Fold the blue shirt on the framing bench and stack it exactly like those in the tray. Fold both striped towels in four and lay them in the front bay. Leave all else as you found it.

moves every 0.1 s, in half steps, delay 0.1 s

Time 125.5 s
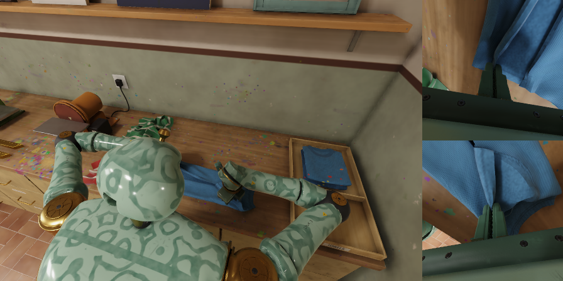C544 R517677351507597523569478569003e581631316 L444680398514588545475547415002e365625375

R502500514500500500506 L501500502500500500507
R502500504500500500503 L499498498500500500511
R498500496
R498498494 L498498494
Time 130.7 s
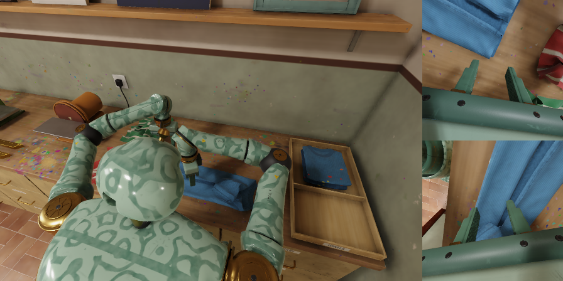C544 R475663362500600499468501595046e544615343 L444661405498600492401499512046e381621381

R452504509500466500500 L500506496499512498500
R454506508500464500500 L500508496499512498500
R454506510501464502500 L500508496499512498500
R454504508501464502500 L500508496500512500500
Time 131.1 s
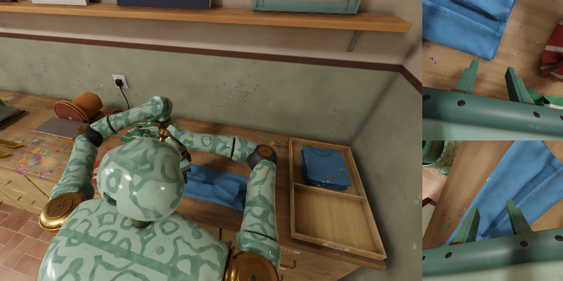C544 R465664365501600499445501583046e535614346 L444663405498600492402499520046e381623381

R452504509501464502500 L500508496500512500500
R452506509502464499500 L500508496500510500500
R454514510502466499500 L500514496499506498500
R456520509501468502500 L502520495
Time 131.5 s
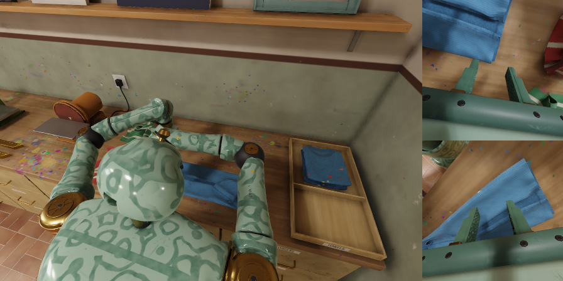C544 R455665367501600500425501566046e525613347 L444665404497600492404499528046e381625381

R457524507501470502500 L502526495
R457524507500470500500 L502526495
R456522507502470499500 L500524496
R456524507501470502500 L500524496
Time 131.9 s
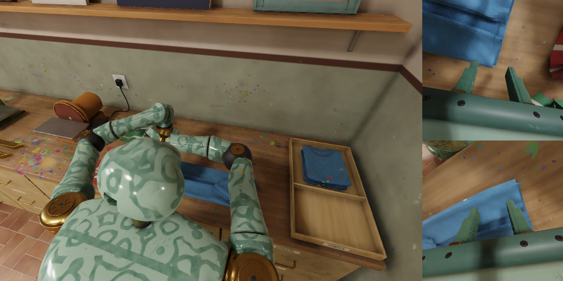C544 R447670369501600499414501551046e516615348 L444669403498600492404500528046e380629381

R456524509501472502500 L503524497
R460522508501474502500 L503522497
R474514504502482499500 L501514497
hold
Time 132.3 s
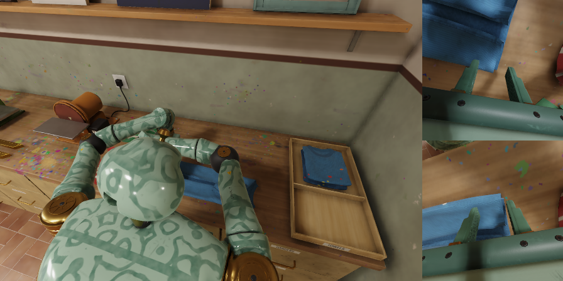C544 R437675371500600499405500530046e506617347 L445675403498600492404500528046e380632381

hold
hold
hold
R501510502498500496500 L501512497498500496500
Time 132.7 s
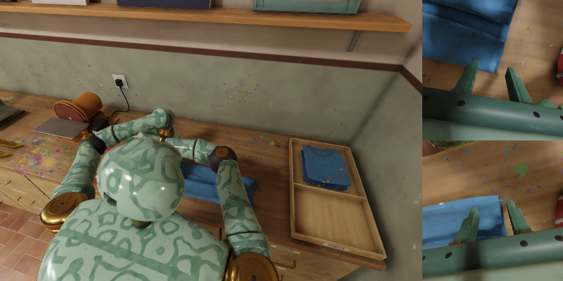C544 R437675371501600500404501528046e505617347 L445675403498600492404500528046e380633381

R503522503497500493500 L504524498497500493500
R503530503497500488500e475520497 L504532498495500489500
R504528505497502488500e480544498 L504528498497500488500
R503522503e489544500 L501522497499500492500
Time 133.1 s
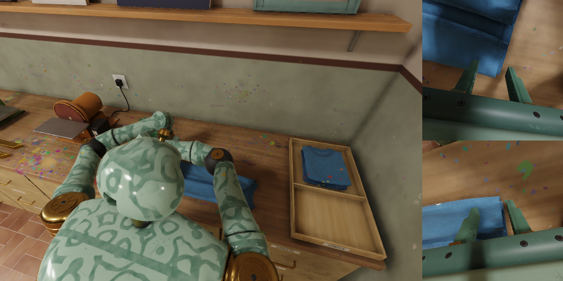C544 R438680372507600498404507528046e502619347 L445680403503599489404506528046e379637380

R502516499e498528501 L501516497
R502512499e504514500 L502512499
R501510497e500510500 L502508499
hold
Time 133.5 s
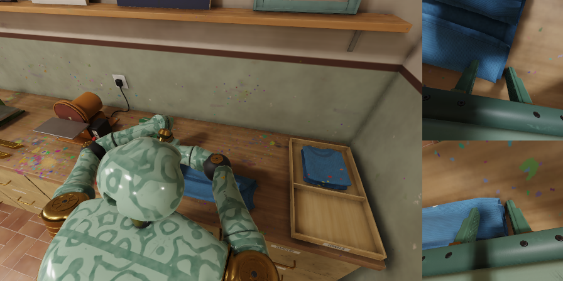C544 R438684372508600497405509529046e500626347 L446684402506599489404509528046e378641379

L499502498
hold
hold
L500498500
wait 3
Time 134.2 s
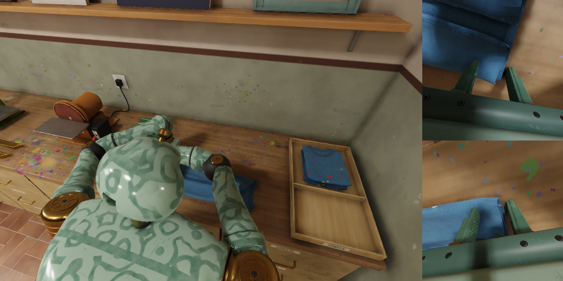C544 R438684372508600497405508529046e501626347 L446684402506599489404509528046e378642379

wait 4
R499502498500500500492 L502498499500500500492
R501502497499498498484 L504498498500500500485
R503502497 L504500498
R503502497500498500490 L504500498500500500477
